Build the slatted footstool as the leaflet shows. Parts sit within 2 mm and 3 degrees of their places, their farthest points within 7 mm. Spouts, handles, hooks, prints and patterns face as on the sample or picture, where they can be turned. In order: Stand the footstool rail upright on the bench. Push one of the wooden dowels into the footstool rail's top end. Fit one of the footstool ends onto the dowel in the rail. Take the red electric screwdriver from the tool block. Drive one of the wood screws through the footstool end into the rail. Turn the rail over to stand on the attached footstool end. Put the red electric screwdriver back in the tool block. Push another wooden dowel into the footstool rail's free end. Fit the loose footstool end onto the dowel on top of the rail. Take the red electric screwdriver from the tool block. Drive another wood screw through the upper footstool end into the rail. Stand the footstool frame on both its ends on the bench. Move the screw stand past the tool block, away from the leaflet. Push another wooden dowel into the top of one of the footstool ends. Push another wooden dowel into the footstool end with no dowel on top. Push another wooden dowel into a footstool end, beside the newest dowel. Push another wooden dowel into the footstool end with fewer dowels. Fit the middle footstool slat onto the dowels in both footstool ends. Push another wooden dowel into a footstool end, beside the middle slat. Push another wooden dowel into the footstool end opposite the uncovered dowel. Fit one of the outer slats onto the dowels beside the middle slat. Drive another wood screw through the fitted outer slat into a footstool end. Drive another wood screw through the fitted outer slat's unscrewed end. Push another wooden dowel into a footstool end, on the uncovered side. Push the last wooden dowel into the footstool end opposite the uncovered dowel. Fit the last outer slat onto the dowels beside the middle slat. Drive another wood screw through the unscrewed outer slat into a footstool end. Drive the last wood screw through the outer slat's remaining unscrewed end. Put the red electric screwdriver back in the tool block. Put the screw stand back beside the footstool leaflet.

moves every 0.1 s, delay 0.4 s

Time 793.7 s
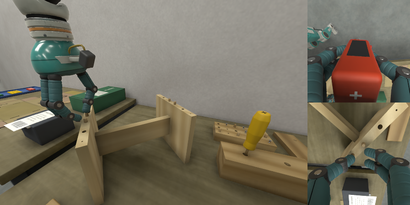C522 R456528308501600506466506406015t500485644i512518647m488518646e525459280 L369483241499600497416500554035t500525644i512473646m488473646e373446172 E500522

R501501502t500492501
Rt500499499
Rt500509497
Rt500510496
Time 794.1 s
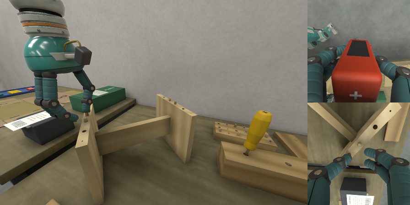C522 R455527306502600504466505406023t500477648i512518647m488518646e525458280 L369482240499600498416500554035t500525644i512473646m488473646e373446171 E500522

Rt500509497
hold
hold
R500502500
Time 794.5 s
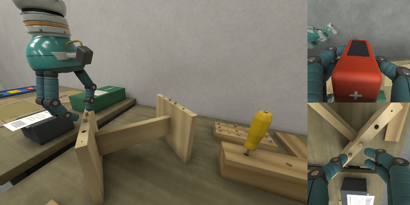C522 R455527306502600503466504406029t500472649i512518647m488518646e525459280 L369482240499600498416500554035t500525644i512473646m488473646e373446171 E500522

hold
hold
R501501500i500501500m500501500
R502499502501500500500t500491500i500509500m500510500
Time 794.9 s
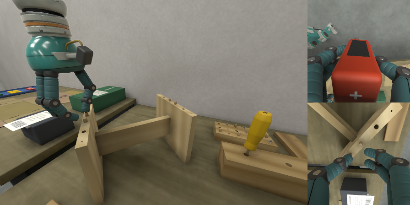C522 R455527306501600503466503406020t500480646i512518647m488518646e525459280 L369482240499600498416500554035t500525644i512473646m488473646e373446171 E500522

R502496504502501500500t500483500i500518500m500518500
R501489502502501501500t500476500i500525500m500525500
R501483496t500476500i500525500m500525500
R506482484
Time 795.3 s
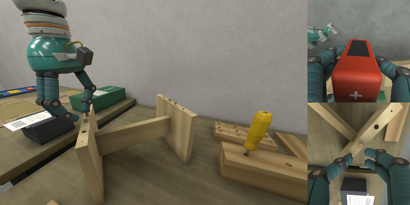C522 R455527306501600503466504406020t500480646i512518647m488518646e525459280 L369482240499600498416500554035t500525644i512473646m488473646e373446171 E500522

R513486472499501500500e519481505
R518492462
R521497457498502500500
R521500455498502500500
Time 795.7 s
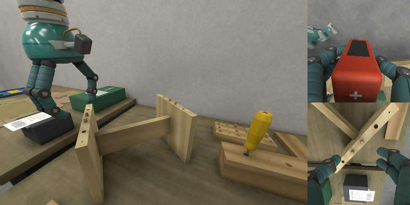C522 R456522306501600506465506406071t500455646i512544647m488544647e527456280 L369482240499600498416500554035t500525644i512473646m488473646e373446171 E500522

R521502454498502500500e519489502
R520510456498502500500
R519520461498502500500
R514534471498502500500
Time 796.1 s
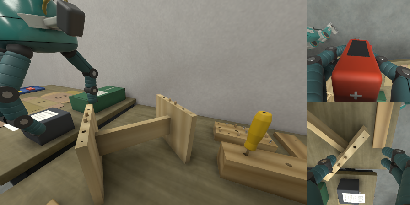C522 R464518289500600505463504407082t500450646i512549647m488549647e537449283 L369482240499600498416500554035t500525644i512473646m488473646e373446171 E500522

R509543480
R507548484498501500500e495524504
R507548486498502500500
R507548487499502500500
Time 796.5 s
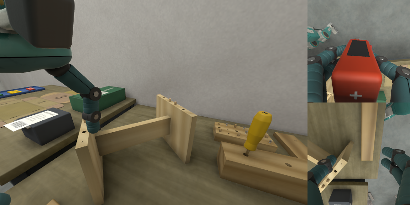C522 R472525271500600503461503408082t500450646i512549647m488550647e544447284 L369483240499600498416500554035t500525644i512473646m488473646e373446171 E500522

R506547487
R505539489499501500500
R504529492
R502515496500501501500
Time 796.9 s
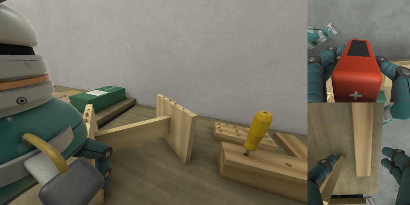C522 R476545264500600501458501409082t500450646i512549647m488550647e542457285 L369482240499600498416500554035t500525644i512473646m488473646e373446171 E500522

hold
R501500500
hold
hold
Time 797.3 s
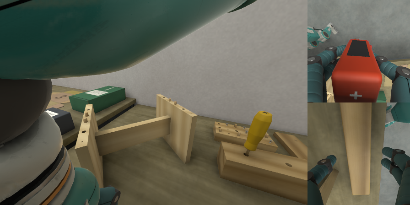C522 R478560260500600500457500410082t500450646i512549647m488550647e540468286 L369482240499600498416500554035t500525644i512473646m488473646e373446171 E500522

hold
R500499500
hold
R500499500
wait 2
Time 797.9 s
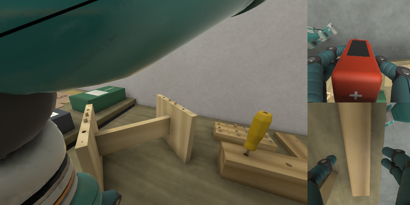C522 R478561260499600500456500410082t500450646i512549647m488550647e541469286 L369482240499600498416500554035t500525644i512473646m488473646e373446171 E500522

hold
R500506502
R499513504500499499500
R499517503e494509498
R499518502e494509498
R499516501
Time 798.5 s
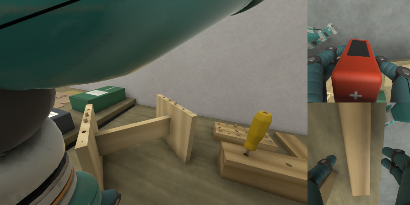C522 R478560260499600500456500410082t500450646i512549647m488550647e541469286 L369482240499600498416500554035t500525644i512473646m488473646e373446171 E500522

R500512500
R500508500
R500506500
hold
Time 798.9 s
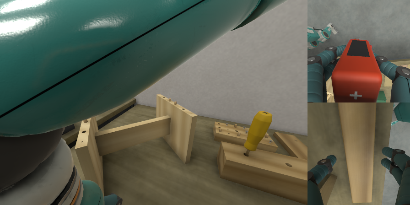C522 R477567261501600500457500410082t500450646i512549647m488550647e539472285 L369482240499600498416500554035t500525644i512473646m488473646e373446171 E500522

hold
R500500500
hold
Rt500505500i500496500m500496500
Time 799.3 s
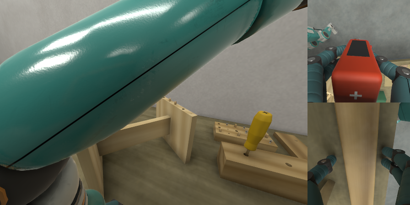C522 R477571261500600500457500410082t500450646i512549647m488550647e538475285 L369482240499600498416500554035t500525644i512473646m488473646e373446171 E500522

Rt500513500i500488500m500488500
Rm500488500
Ri500488500m500488500
Rt500507500i500488500m500488500
Rt500503499i500497499m500497499
Rt500523494i500485497m500485497
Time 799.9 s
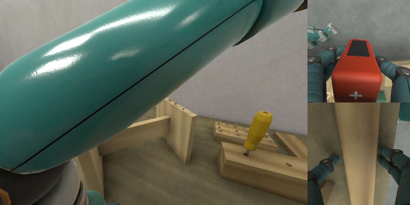C522 R477571261500600500457500410069t500457646i512543647m488543647e538475285 L369482240499600498416500554035t500525644i512473646m488473646e373446171 E500522

Rt500542483i500471491m500471491
Rt500549476i500462487m500462487
Ri500462486
Rt500549475i500458485m500458485
Rt500548475i500458484
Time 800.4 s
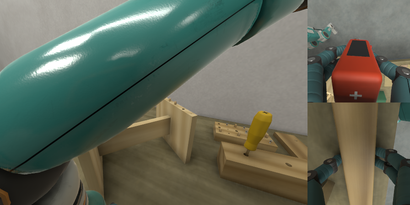C522 R477571261500600500457500410055t500463646i512536647m488536646e538475285 L369482240499600498416500554035t500525644i512473646m488473646e373446171 E500522

hold
R500499500
R500495500
R500490500
R500484500500499500500
R500478501
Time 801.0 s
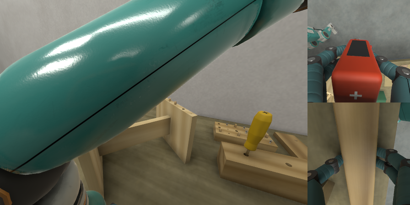C522 R477571261500600500457500410052t500466644i512536646m488536646e538475285 L369482240499600498416500554035t500525644i512473646m488473646e373446171 E500522

R500468503500496500500
R500460505500493500500
R500454507500491500500
R500451509500490500500e510467500
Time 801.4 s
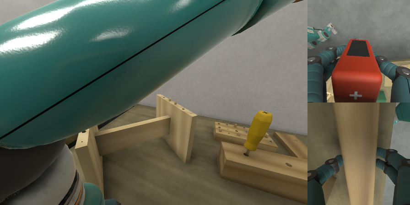C522 R477566261500600500458500409052t500466644i512536646m488536646e539473285 L369482240499600498416500554035t500525644i512473646m488473646e373446171 E500522

R500450510500490500500e510467499
R500449509500490500500e511470497
R500448509500489500500e511472496
R501450511500489500500e511474495
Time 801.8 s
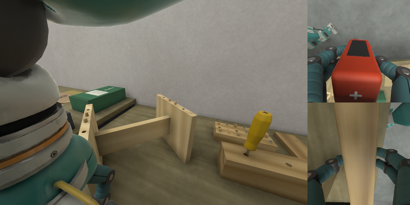C522 R477549264500600500468500405052t500466644i512536646m488536646e542462286 L369482240499600498416500554035t500525644i512473646m488473646e373446171 E500522

R505456517499488500500e515481497
R510462526500487500500
R517476535500488500500
R521489542500488500500
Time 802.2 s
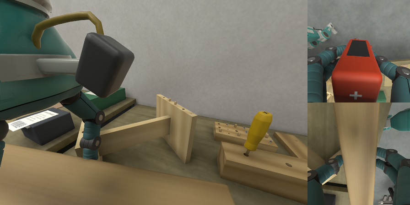C522 R477526268500600501484501401052t500466644i512536646m488536646e547449285 L369482240499600498416500554035t500525644i512473646m488473646e373446171 E500522

R524497545500489499500
R524500545500489499500e521506501
R524500545500489500500e520506501
R524500545501489500500e517507501
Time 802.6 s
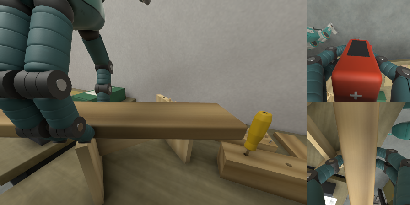C522 R482513281499600500502500400052t500466644i512536646m488536646e556443284 L369482240499600498416500554035t500525644i512473646m488473646e373446171 E500522

R525503546501489500500e514509501
R523505545501489500500e509510501
R521510544500489500500e505513502
R520514542500489500500e501515503
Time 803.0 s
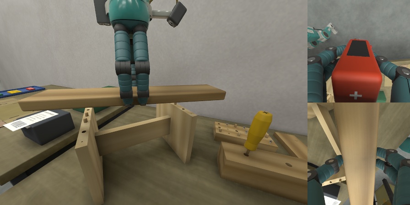C522 R493513300500600500519500402052t500466644i512536646m488536646e565446285 L369482240499600497416500554035t500525644i512473646m488473646e373446171 E500522

R516514535501491500500e498513502
R511510526501493500500e497509502
R506505513501496500500e498504501
R502502504
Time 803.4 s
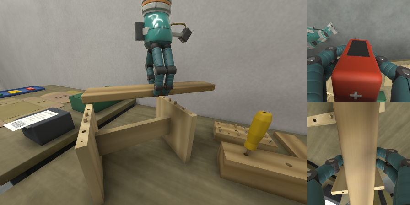C522 R502516320499600500535500406052t500466644i512536646m488536646e570451286 L369482240499600497416500554035t500525644i512473646m488473646e373446171 E500522

hold
hold
hold
hold
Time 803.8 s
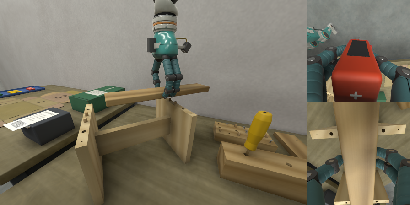C522 R507521330499600500543501410052t500466644i512536646m488536646e569456287 L369482240499600497416500554035t500525644i512473646m488473646e373446171 E500522

R494499497
R487500494
R481501491
R477501490500500499500
R475501489
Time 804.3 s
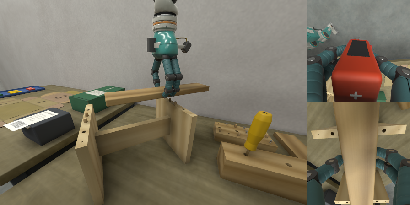C522 R507520330499600501542501409052t500466644i512536646m488536646e569456287 L369482240499600497416500554035t500525644i512473646m488473646e373446171 E500522

R475501489
R475502489499499500500
R477504490e480500500
R485508493
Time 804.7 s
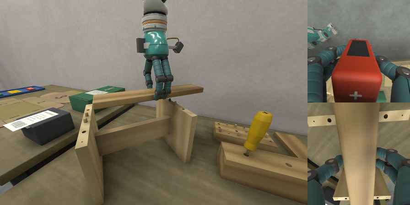C522 R499521326500600501542501409052t500466644i512536646m488536646e564456287 L369482240499600497416500554035t500525644i512473646m488473646e373446171 E500522

R493510496
R498506499
hold
R500499500
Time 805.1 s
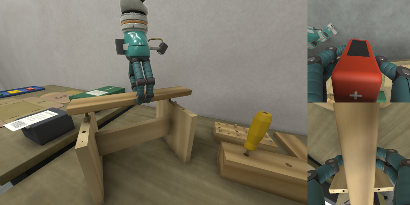C522 R488522322500600500543500410052t500466644i512536646m488536646e555457287 L369482240499600497416500554035t500525644i512473646m488473646e373446171 E500522

Rt500548476m500458484
hold
R500500499
R500500499500501500500
